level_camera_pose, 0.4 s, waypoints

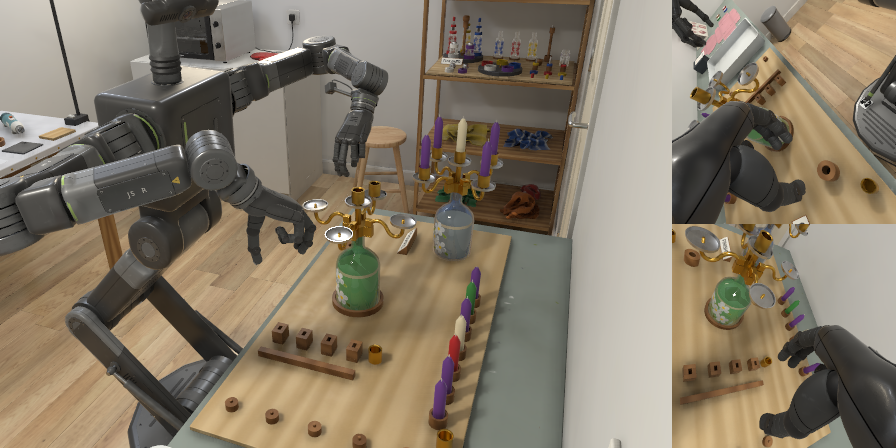R -107 517 859, 0 100 0, 87 0 49, 64, tips 15 7 125, 24 86 126, 6 86 126, -10 41 66, -21 39 60. L 22 564 1334, 3 100 -1, 45 -1 89, 45, tips 15 -16 124, 23 -77 126, 6 -77 125, -10 -41 65, -22 -39 59. Base. Camera 1571, -1 48 88, 100 2 0
R473629465500600500587500549064t500500500i500500500m500500500r500500500l500500500 L506641584503600499545499589045t500500500i500500500m500500500r500500500l500500500 B500500500

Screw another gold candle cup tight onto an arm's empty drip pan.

R473629465500600500587500549065 L502664592501600500473500596045r500500501 B500501500
